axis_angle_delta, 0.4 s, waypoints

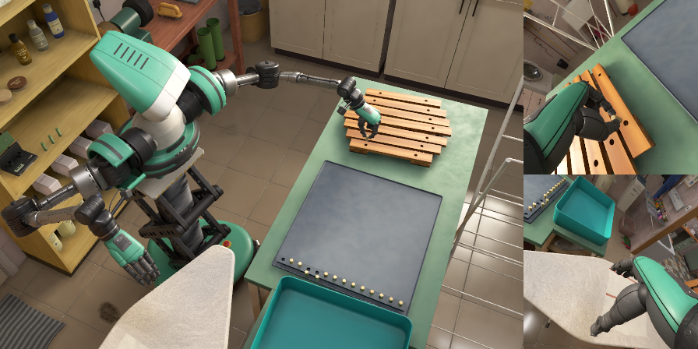R 346 -398 272, 0 0 -100, 100 0 0, 96, tips 15 -12 123, 21 106 124, 4 106 125, -12 107 122, -28 104 102. L 551 557 86, 2 -1 -100, -98 -20 -1, 0, tips 16 -37 124, 16 -59 125, 6 -45 63, -10 -43 56, -22 -42 51. Base. Camera 1071 -677 1449, -42 48 -77, 80 60 -6

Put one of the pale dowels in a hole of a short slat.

right position: 0.0 0.0 0.0; thumb: 0.0 0.0 0.0; index: 0.0 0.0 0.0; middle: 0.0 0.0 0.0; ring: 0.0 0.0 0.0; little: 0.0 0.0 0.0
left position: 0.0 0.0 -0.4; rotation: 0.99 -0.03 -0.16 0.2; thumb: 0.0 -1.0 -0.4; index: 0.1 0.9 -0.3; middle: 0.0 0.0 0.0; ring: 0.0 0.0 0.0; little: 0.1 0.1 0.1
base: 0.0 0.0 0.0
